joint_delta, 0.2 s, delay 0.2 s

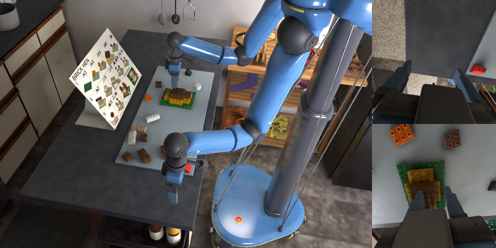R joints -12 15 96 0 -111 8, 510 -120 998, 0 0 -100, 8 -100 0, 46. L joints 40 8 106 0 -113 -40, 379 469 998, 0 0 -100, 0 -100 0, 94. Torso joints 820. Base. Camera 251 1058 1910, 12 -70 -71, -98 -19 2

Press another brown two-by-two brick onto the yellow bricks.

R564619285497597361500 B500500500
